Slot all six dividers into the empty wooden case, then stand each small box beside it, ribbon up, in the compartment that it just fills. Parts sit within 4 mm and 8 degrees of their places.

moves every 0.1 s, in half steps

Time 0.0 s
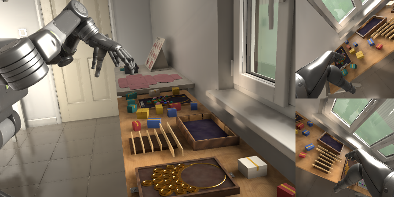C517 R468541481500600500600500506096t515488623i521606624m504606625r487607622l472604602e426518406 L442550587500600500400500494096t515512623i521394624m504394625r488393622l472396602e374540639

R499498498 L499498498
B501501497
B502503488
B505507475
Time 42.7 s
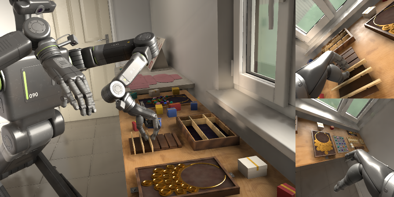C517 R448552427500600500580500440096t515488623i521606624m504606625r487607622l472604602e370531396 L493608493507600501401507486007t515464624i524443626m506443625r490459566l479461560e496527553

Lt500496500i500506500m500505500
Lt500496500i500505500m500505500
Lt500496500m500505500
Lt500496499i499504499m500501499
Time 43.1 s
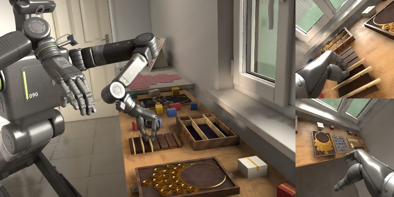C517 R448552427500600500580500440096t515488623i521606624m504606625r487607622l472604602e370531396 L493609493507600501401507486001t515463625i525447626m506447626r490459566l479461560e496528553

Lt501487495i498507497m500504497r500500497l500500498
L498490501t502479491i497510495m499508495
L498470501t503478491i497511495m499509495l501500497
L508444501502508499500t503478491i496513495m499510495r500500497l501499497e496464518
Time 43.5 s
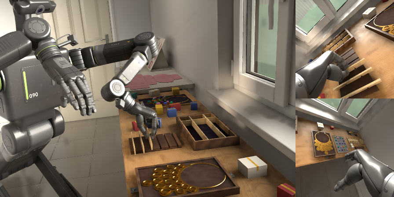C517 R448552427500600500580500440096t515488623i521606624m504606625r487607622l472604602e370531396 L493606494507600501401507486000t515461624i525447626m506446625r490459564l479461557e496527554

L526420501500522497500m499511495e493446545
L550428503501540494500r500500497l500500498
L578458504498560491500m499510495r500500497l500500498
L595490507498574491500
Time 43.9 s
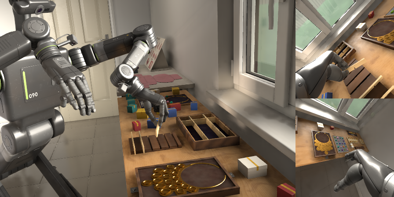C517 R448552427500600500580500440096t515488623i521606624m504606625r487607622l472604602e370531396 L505594493511599498402511518000t515461624i524448626m506447625r491459560l479460554e495519567

L602500507496578491500r500499497l500499498
L600500508496578491500e482534610
L599500509493578490500e481540592
L586498508494566492500r499499498l500499499e485532561
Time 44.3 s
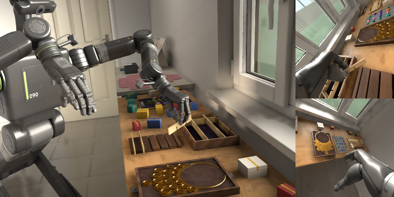C517 R448552427500600500580500440096t515488623i521606624m504606625r487607622l472604602e370531396 L525595494513599489426517566000t515461624i524448626m506447625r491459558l479459552e492525589

L564496505492548493500e491516532
L544496502495534496500
L532500503496528498500
L532498503496526498500
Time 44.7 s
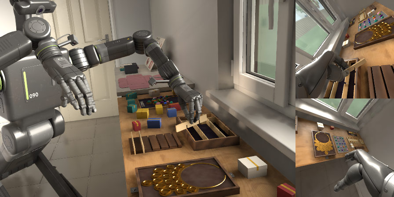C517 R448552427500600500580500440096t515488623i521606624m504606625r487607622l472604602e371531396 L535594495511598483445521581000t515461624i524448626m506447625r490458556l478459552e491526593

L532498503498526497500
L536496501496526495500
L536498501496526495500
L536498501496526498500
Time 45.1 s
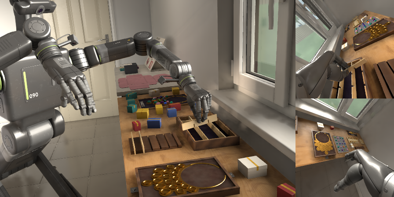C517 R448552427500600500580500440096t515488623i521606624m504606625r487607622l472604602e371531396 L542594495510597479461524589000t515461624i524448626m506447625r490458556l478459552e492528591

L534500502496528498500
L532498503496530498500e508568487
L534504502496530498500e510564473
L537512503496530498500e510554460
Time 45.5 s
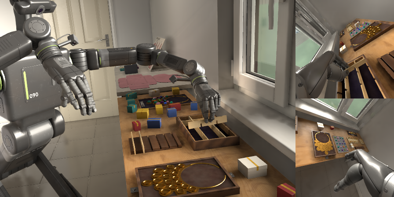C517 R448552428500600500580500440096t515488623i521606624m504606625r487607622l472604602e370531396 L550595495505597474479526594000t515461624i524448626m506447625r490458556l478459552e493541588

L526516501496522498500
L510516500
L499512498
L497508500
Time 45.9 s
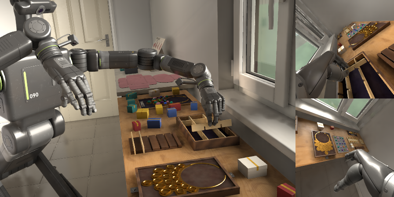C517 R448552428500600500580500440096t515488623i521606624m504606625r487607622l472604602e371531396 L553599495504596473486528595000t515461624i524448626m506447625r490458556l478459552e494546584

L497506500
L497504500
hold
L497498500500502500500
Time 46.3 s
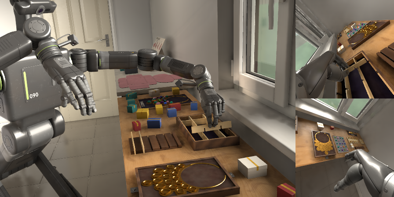C517 R448552427500600500580500440096t515488623i521606624m504606625r487607622l472604602e371531396 L552600495504596473486528595000t515461624i524448626m506447625r490458556l478459552e494547584

Lt502479491i497513494r500499499l500499499
hold
hold
hold
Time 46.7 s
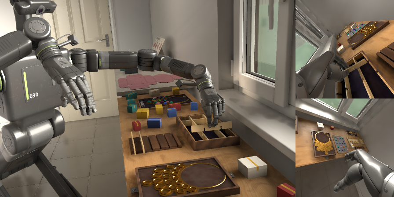C517 R448552427500600500580500440096t515488623i521606624m504606625r487607622l472604602e371531396 L552600495504596473487528595000t514461624i524448626m506447625r490457556l478458551e494547583

hold
hold
L496496498
hold
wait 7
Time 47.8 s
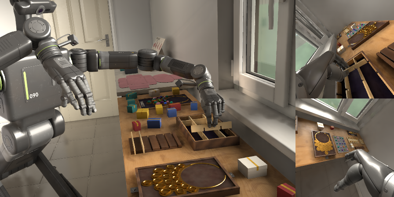C517 R448552427500600500580500440096t515488623i521606624m504606625r487607622l472604602e371531396 L552600495504596473487528595000t514461624i524448626m506447625r490457556l478458551e494547583

L493498500496494498500
L489498498493488498500
L487500500495490496500
L490502497498496494500
